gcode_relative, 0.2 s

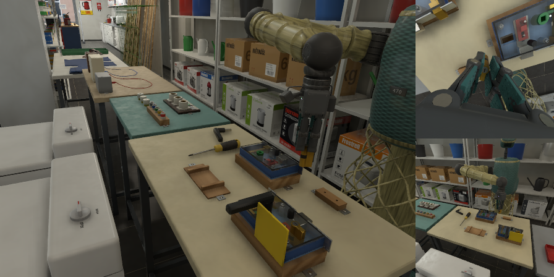R 698 111 148, 1 1 -100, -57 -82 -2, 13. Camera 1216 625 452, -38 -83 -40, -91 41 2

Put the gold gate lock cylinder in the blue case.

G91 G1 X6.7 Y-29.2 Z-0.2 A-0.1 B0.3 C-19.7 S0.0
